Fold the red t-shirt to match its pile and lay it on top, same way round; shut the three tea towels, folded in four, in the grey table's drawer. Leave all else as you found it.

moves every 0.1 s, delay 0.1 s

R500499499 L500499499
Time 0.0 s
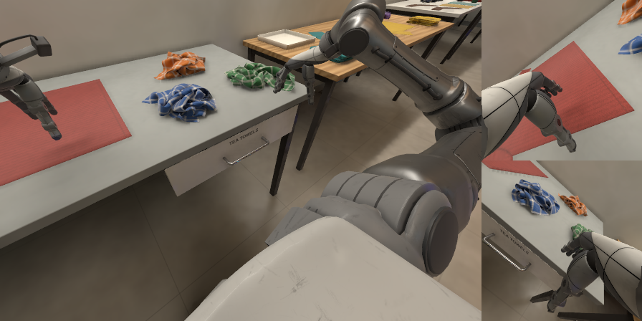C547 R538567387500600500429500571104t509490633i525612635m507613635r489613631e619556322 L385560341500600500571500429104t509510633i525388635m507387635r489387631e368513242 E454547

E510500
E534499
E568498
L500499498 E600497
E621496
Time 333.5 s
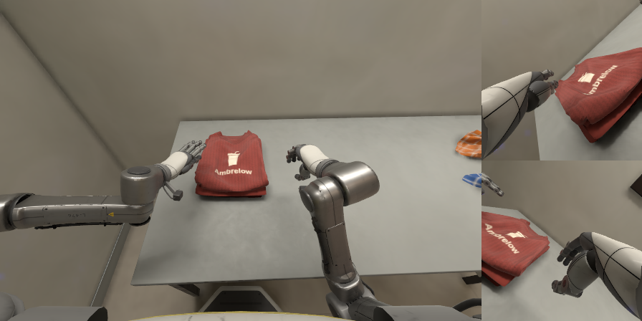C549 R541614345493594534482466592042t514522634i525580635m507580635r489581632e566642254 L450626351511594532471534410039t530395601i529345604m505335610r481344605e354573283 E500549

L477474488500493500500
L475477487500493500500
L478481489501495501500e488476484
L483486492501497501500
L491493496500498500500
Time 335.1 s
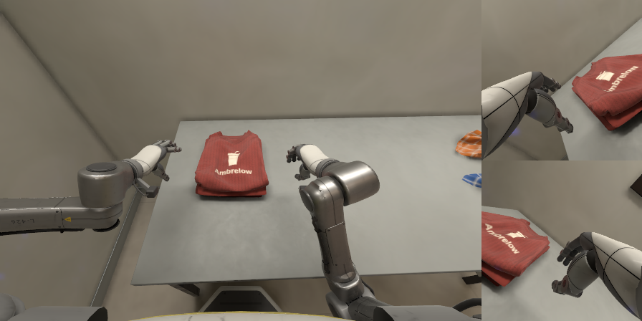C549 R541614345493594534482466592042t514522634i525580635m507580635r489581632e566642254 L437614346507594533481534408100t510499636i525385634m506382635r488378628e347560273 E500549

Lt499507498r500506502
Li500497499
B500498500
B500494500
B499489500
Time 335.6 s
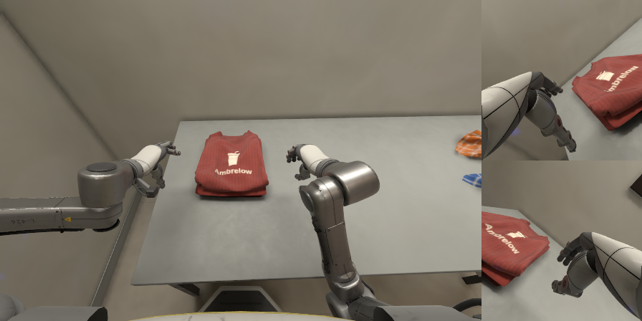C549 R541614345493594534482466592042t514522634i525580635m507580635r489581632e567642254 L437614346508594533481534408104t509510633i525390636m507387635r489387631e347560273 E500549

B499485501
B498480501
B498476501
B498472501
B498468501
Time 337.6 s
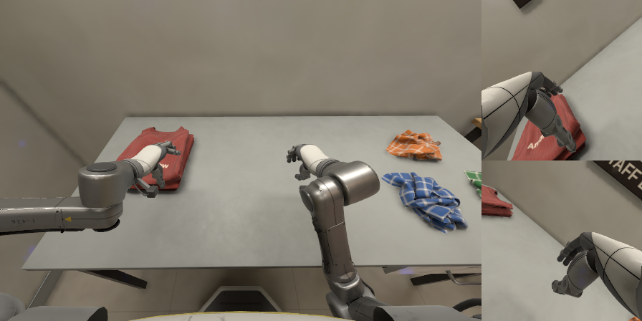C549 R541614345493594534482466592042t514522634i525580635m507580635r489581632e570642254 L437614346507594533481534408104t509510633i525390636m507387635r488387631e351560273 E500549

B494424502
B494424503
B494423503
L501499499 B495423503
B495423503
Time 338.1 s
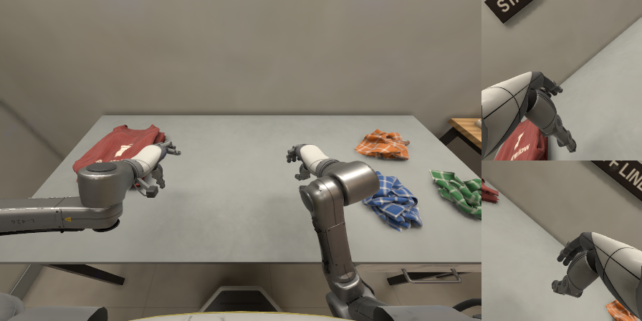C549 R541614345493594534482466592042t514522634i525580635m507580635r489581632e570642254 L437614346507594534481534408104t509510633i525390636m507387635r488387631e351560273 E500549

B494423503
B494424503
B495425503
B495426503
B494427503
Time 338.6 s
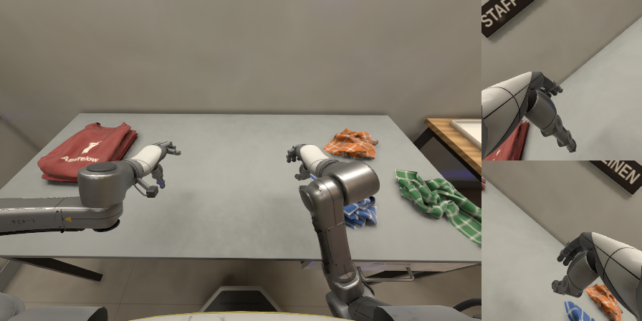C549 R541614346493594534482466592042t514522634i525580635m507580635r489581632e570642254 L437614346507594534481534408104t509510633i525390636m507387635r488387631e351560273 E500549

B495429503
B495430502
B495433502
B495435503
B496437503
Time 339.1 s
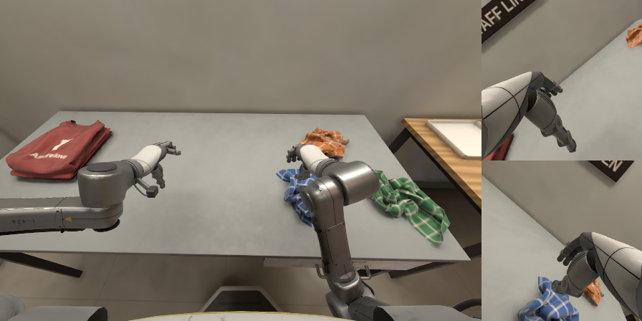C549 R541614345493594534482466592042t514522634i525580635m507580635r489581632e569642254 L437614346507594534481534408104t509510633i525390636m507387635r489387631e350560273 E500549

B496440502
B495443502
B496447502
B496450502
B497453502
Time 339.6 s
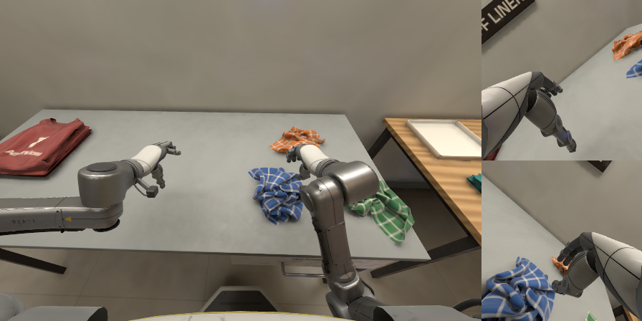C549 R541614346493594534482466592042t514522634i525580635m507580635r489581632e568642254 L437614346507594534481534408104t509510633i525390636m507387635r489387631e349560273 E500549

B497456502
B497460501
B497465501
B498469501
B498473501
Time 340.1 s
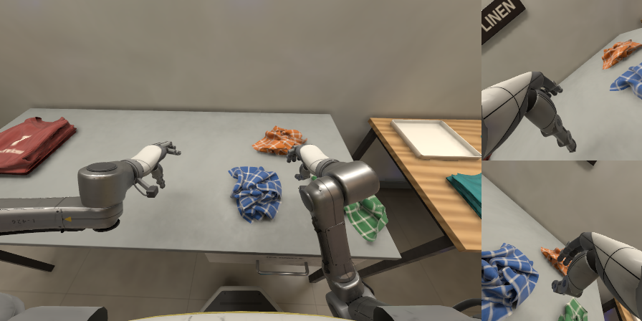C549 R541614345493594534482466592042t514522634i525580635m507580635r489581632e566642254 L437614346507594534481534408104t509510633i525390636m507387635r489387631e346560274 E500549

B498477501
B498482501
B499486501
B500490500
B500495500
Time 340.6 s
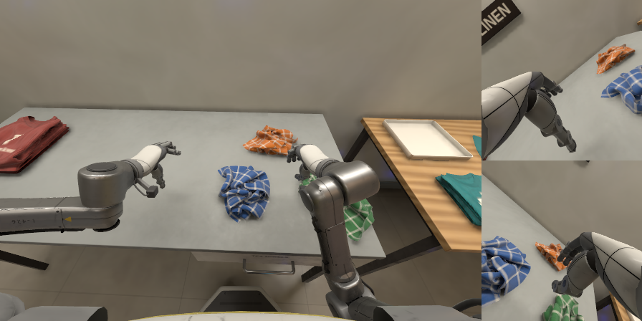C549 R541614346493594534482466592042t514522634i525580635m507580635r489581632e566642255 L437614346507594534481534408104t509510633i525390636m507387635r488387631e347560274 E500549

hold
hold
hold
hold
hold
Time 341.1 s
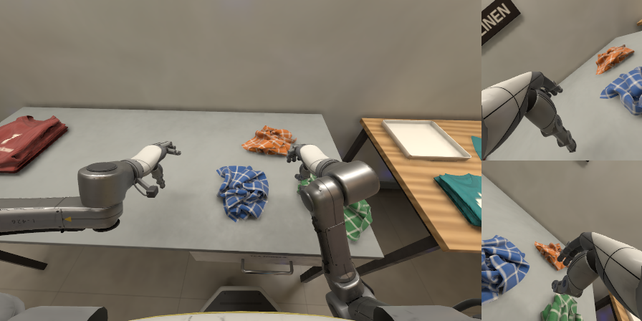C549 R541614345493594534482466592042t514522634i525580635m507580635r489581632e567642254 L437614346508594534481534408104t509510633i525390636m507387635r488387631e347560274 E500549

hold
B495502500
B487504499
B478507498
B469511498
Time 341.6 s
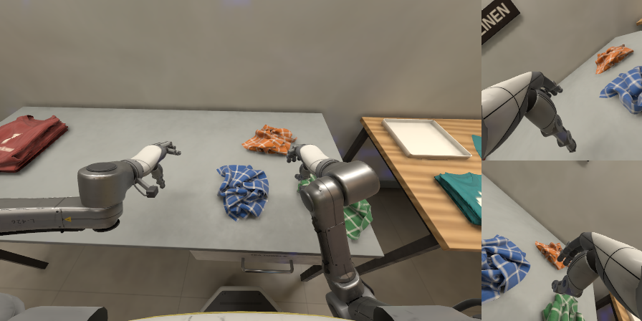C549 R541614345493594533482466592042t514522634i525580635m507580635r489581632e566642251 L437614345507594533481534408104t509510633i525390636m507387635r489387631e346560271 E500549

B460514498
B453516497
B447518496
B442520496
B438521496
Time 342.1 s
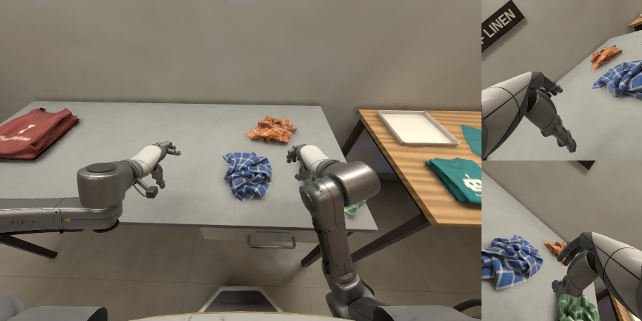C549 R541614345493594533482466592042t514522634i525580635m507580635r489581632e565642250 L437614346507594533481534408104t509510633i525390636m507387635r489387631e346560270 E500549

B434522496
B433523496
B433523495
B435522495
B438521496
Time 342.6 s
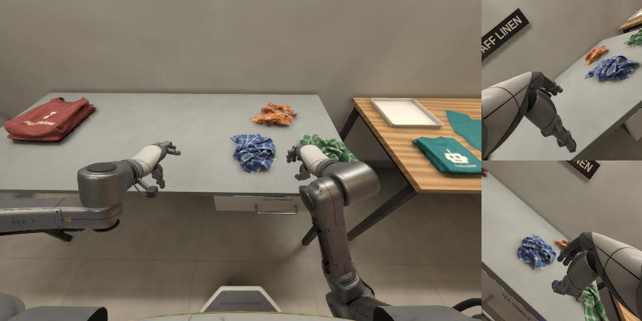C549 R541614346493594534482466592042t514522634i525580635m507580635r489581632e565642251 L437614346507594534481534408104t509510633i525390636m507387635r489387631e346560271 E500549

B442520497
B447518497
B454516497
B462513497
B470510498
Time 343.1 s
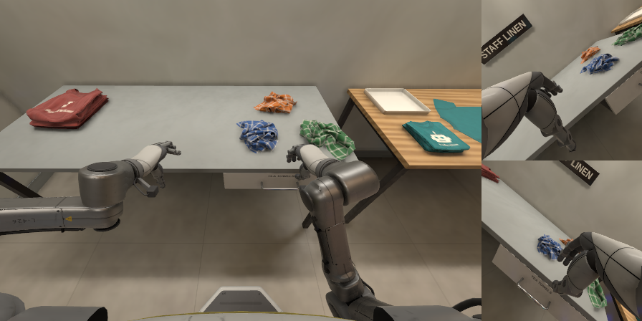C548 R541614346493594534482466592042t514522634i525580635m507580635r489581632e566642254 L437614347508594534481535408104t509510633i525390636m507387635r488387631e347561273 E500549

B479507499
B488504499
hold
hold
hold
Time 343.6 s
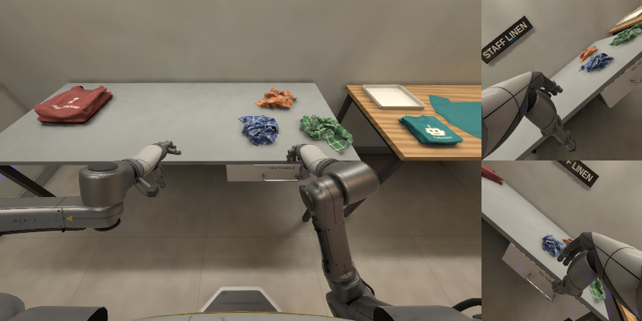C548 R541614346493594534482466592042t514522634i525580635m507580635r489581632e567642255 L437614347507594534481534408104t509510633i525390636m507387635r488387631e347561275 E500549

hold
hold
hold
hold
hold
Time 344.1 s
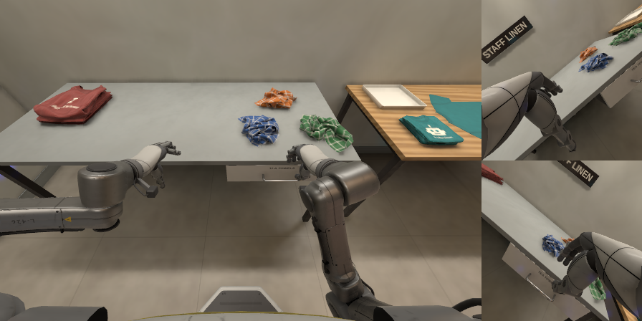C549 R541614345493594534482466592042t514522634i525580635m507580635r489581632e566642255 L437614346507594534481534408104t509510633i525390636m507387635r489387631e347560274 E500549

hold
R502502502500503501500e502500501
R505506508500507501500e506499501
R508511515500512502500e511498501
R510516520502516502500e515497500
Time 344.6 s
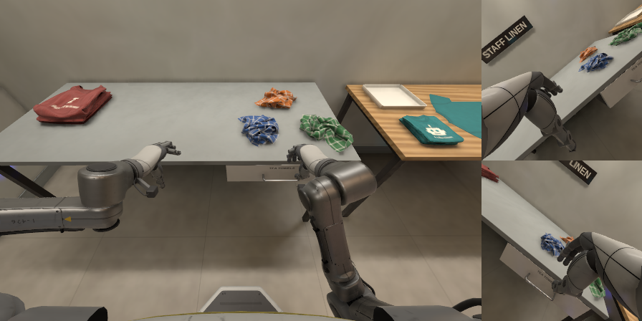C549 R542616348495594534489466593042t514522634i525580635m507580635r489581632e569642255 L437614346507594534481534408104t509510633i525390636m507387635r489387631e347560274 E500549

R512521525504519502500e520497499
R514524527507521502500e523496499
R514526528511520500500e526494499
R512528527515517498500e529493498
R509530524518512497500e531491498
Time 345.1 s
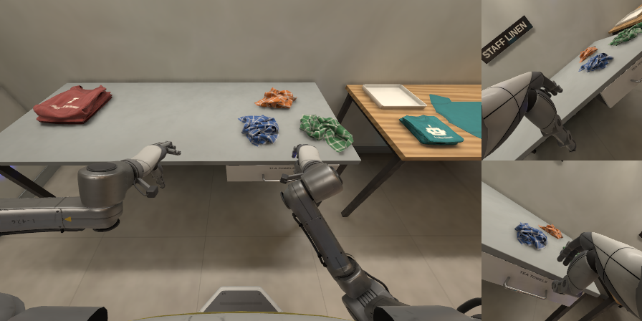C549 R548626361504591542519458589042t514522634i525580635m507580635r489581632e578640254 L437614346507594533481534408104t509510633i525390636m507387635r488387631e347560274 E500549

R505534519519506497500e531490498
R500538514518500496500e531489498
R496544507515494496500e530488498
R494549499511489496500e528488497
R494552493507486497500e526488497
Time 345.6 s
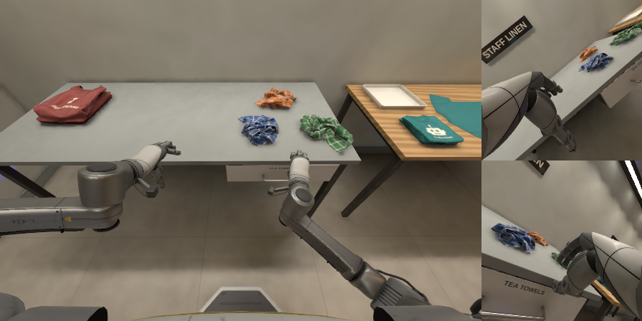C549 R549647372514571569520430569042t514522634i525580635m507580635r489581632e596634253 L437614346507594534481534408104t509510633i525390636m507387635r489387631e347560273 E500549

R497551488503485498500e523488498
R500547486500486498500e520489499
R502540486498489498500e515492499
R503528489497493499500e510494500
R502514493498496500500e506496500
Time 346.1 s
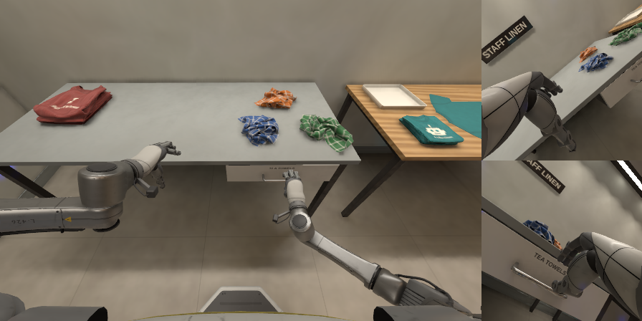C549 R548671366502569573501427568042t514522634i525580635m507580635r489581632e604630252 L437614346507594533481534408104t509510633i525390636m507387635r489387631e347560274 E500549

R501504497
hold
hold
R499501503499500500500m500499500r500499500
R498503507t501504500i500496500m500496500r500496500
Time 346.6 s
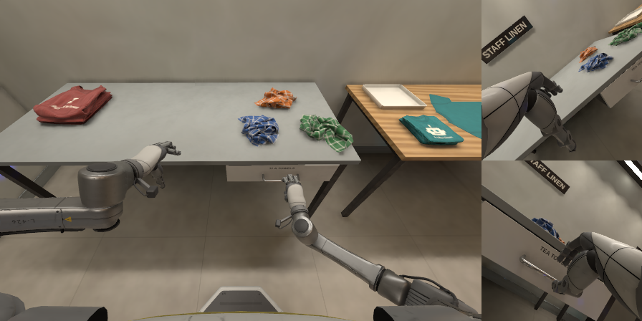C549 R548673365500569572500428569042t514522634i525580635m507580635r489581632e605629252 L437614346507594534481534408104t509510633i525390636m507387635r488387631e347560274 E500549

R496506512i500498500m500499500
R496508515t501511498i499495499m500498499
R496509516t500500501i500499500m500498500
R497510515t500501500i500499500m500499500
R498510514t500510498i500494499m500496499
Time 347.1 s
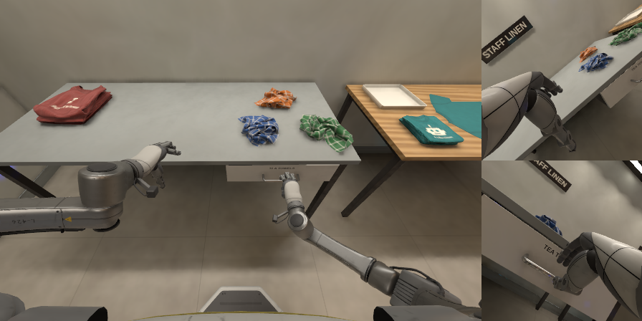C549 R546678373500570572500428570033t515527634i525576635m506577635r489577631e600630259 L437614346507594533481534408104t509510633i525390636m507387635r489387631e347560273 E500549

R499511514t499500500i500501500m500501500
R500511514t499495501i500502501m500500501
R500512513m500501501
R500510510
R501508507
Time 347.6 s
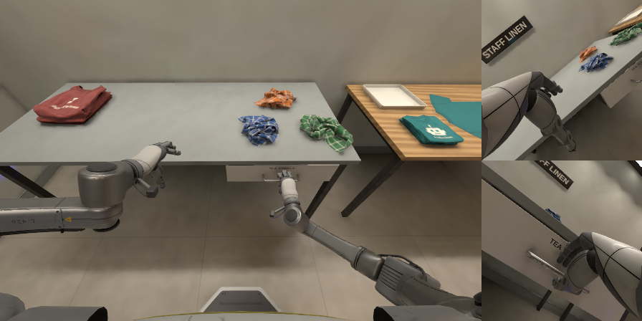C549 R545684380500570572500428570034t515526634i525576635m507576635r489577631e596630266 L437614346507594534481534408104t509510633i525390636m507387635r489387631e347560273 E500549

hold
hold
hold
hold
Rt500502500i500498500m500498500r500498500
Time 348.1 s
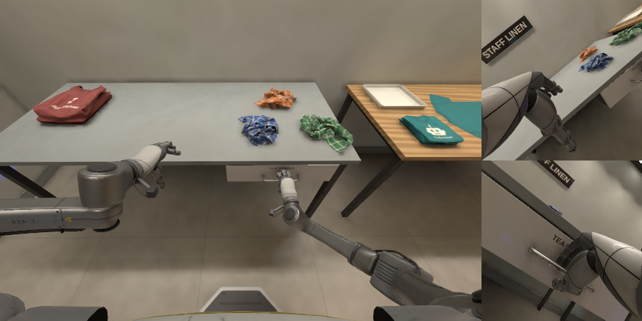C549 R546686382500570571500429570034t514525634i525576636m507576635r489577631e595630268 L437614346507594534481534408104t509510633i525390636m507387635r488387631e347560273 E500549

Rt501505500i500495500m500495500r500495500
Ri500495500m500495500r500495500
Rt501504500i500494500m500495500r500495500
Rt500503500i500494500m500495500r500495500
Rt500503500i500494500m500495500r500495500
Rt500503500i500494500m500495500r500494500
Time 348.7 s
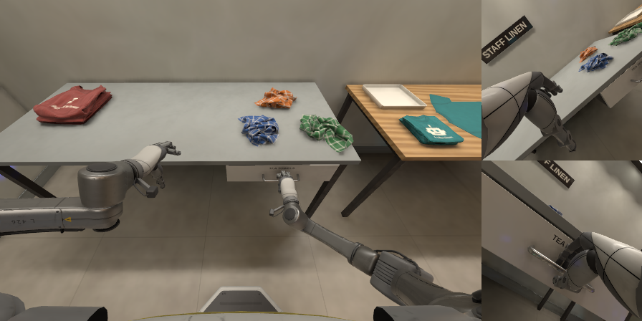C549 R546686382500570571500429570020t515532634i525567636m506568635r489569632e595630268 L437614346507594534481534408104t509510633i525390636m507387635r489387631e347560273 E500549

Rt501503500i500494500m500495500r500494500
Rt501504500i500494500m500495500r500494500
Rt501504500i500499499m500495500r500499499
Rt501504500m500500499
Rt501504500m500501499
